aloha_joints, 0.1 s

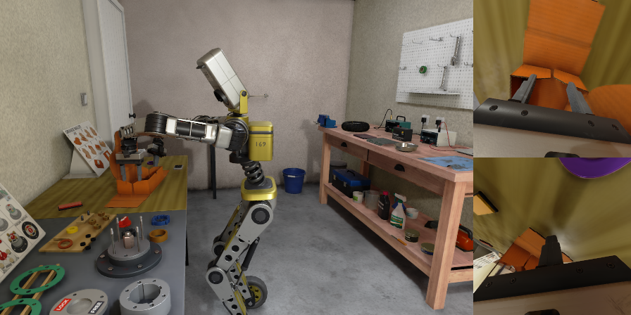R joints 82 47 -97 52 -50 77 -150, 540 -307 21, 0 57 -82, -56 -68 -47, 0. L joints 105 22 -114 76 -71 76 -40, 517 115 80, -1 0 -100, 100 1 -1, 61. Torso joints 384. Base. Camera -22 1437 514, 4 -97 -24, -100 -4 -1
[1.827, 0.381, -1.992, 1.334, -1.246, 1.332, -0.700, 0.55, 1.431, 0.827, -1.693, 0.906, -0.878, 1.343, -2.614, 0.00, 0.384, 0.000, 0.000, 0.000]

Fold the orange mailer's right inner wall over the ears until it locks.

[1.781, 0.383, -2.004, 1.288, -1.246, 1.328, -0.753, 0.57, 1.427, 0.807, -1.694, 0.879, -0.877, 1.346, -2.609, 0.01, 0.382, 0.000, 0.000, 0.000]
